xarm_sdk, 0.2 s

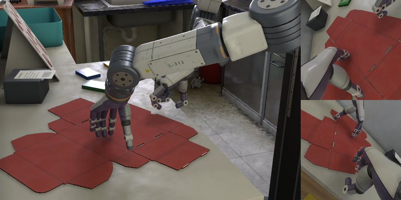R 386 -52 807, 15 0 -99, 99 3 15, 30, tips 16 16 107, 16 79 107, 6 44 74, -10 40 66, -22 39 60. L 578 42 810, -1 13 -99, -5 99 13, 96, tips 15 12 123, 21 -106 124, 4 -107 126, -13 -107 122, -28 -104 102. Base. Camera 941 912 1311, -42 -82 -39, -89 46 0
right.set_servo_cartesian([386.5, -51.9, 806.6, 171.1, 0.4, 91.8])
right.set_gripper_position(267)
right.move_thumb(15.7, 16.0, 106.9)
right.move_index(16.0, 78.6, 107.3)
right.move_middle(6.3, 43.7, 74.1)
right.move_ring(-9.8, 40.2, 65.7)
right.move_little(-21.7, 39.0, 59.6)
left.set_servo_cartesian([578.5, 41.5, 809.6, 172.4, 0.1, -177.2])
left.set_gripper_position(850)
left.move_thumb(15.1, 12.3, 123.0)
left.move_index(21.1, -105.7, 124.2)
left.move_middle(4.3, -106.8, 125.6)
left.move_ring(-12.5, -106.9, 121.6)
left.move_little(-28.1, -104.4, 102.2)
base.move(0.0, 0.0, 0.0)

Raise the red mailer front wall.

right.set_servo_cartesian([421.7, -95.2, 812.1, 173.9, 0.2, 94.3])
right.set_gripper_position(265)
right.move_thumb(16.5, 15.9, 106.9)
right.move_index(16.1, 78.6, 107.3)
right.move_middle(6.3, 43.7, 74.2)
right.move_ring(-9.9, 40.0, 64.9)
right.move_little(-21.5, 39.0, 59.7)
left.set_servo_cartesian([581.6, 45.6, 824.4, 172.1, 0.1, -176.5])
left.move_thumb(15.1, 12.0, 123.1)
left.move_middle(4.5, -106.7, 125.7)
base.move(0.0, 0.2, 0.0)
